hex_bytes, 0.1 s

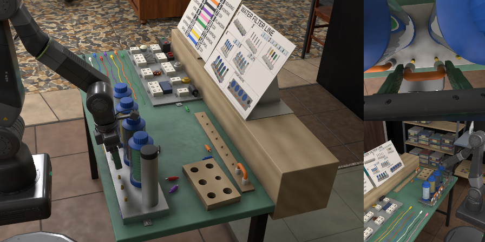R -189 860 1063, 14 99 4, 30 0 -95, 72. Base. Camera 957, 1 56 83, 100 -2 0

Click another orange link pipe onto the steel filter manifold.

7FC8088488008008006FD800800800
